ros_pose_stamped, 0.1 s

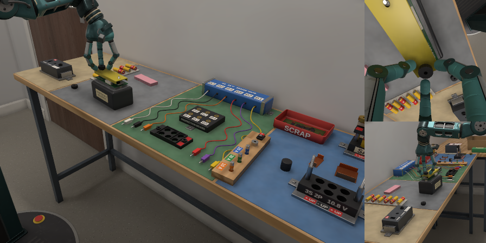R 135 463 926, -5 -1 -100, -94 -34 5, 36, tips 0 -27 152, 23 13 153, -22 13 153. Base. Camera 917 -247 1272, -45 74 -49, 85 53 2
pose: {position: {x: 0.1351, y: 0.4629, z: 0.9259}, orientation: {x: 0.820, y: -0.572, z: -0.016, w: 0.019}}
gripper: {position: 0.0358}
thumb: {thumb_x: 0.0000, thumb_y: -0.0266, thumb_z: 0.1524}
index: {index_x: 0.0226, index_y: 0.0131, index_z: 0.1527}
middle: {middle_x: -0.0224, middle_y: 0.0129, middle_z: 0.1525}
base: {forward: 0.0000, left: 0.0000, turn_left: 0.000}

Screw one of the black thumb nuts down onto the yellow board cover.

pose: {position: {x: 0.1351, y: 0.4624, z: 0.9258}, orientation: {x: 0.819, y: -0.574, z: -0.016, w: 0.020}}
gripper: {position: 0.0288}
thumb: {thumb_x: 0.0000, thumb_y: -0.0211, thumb_z: 0.1524}
index: {index_x: 0.0186, index_y: 0.0106, index_z: 0.1527}
middle: {middle_x: -0.0189, middle_y: 0.0109, middle_z: 0.1525}
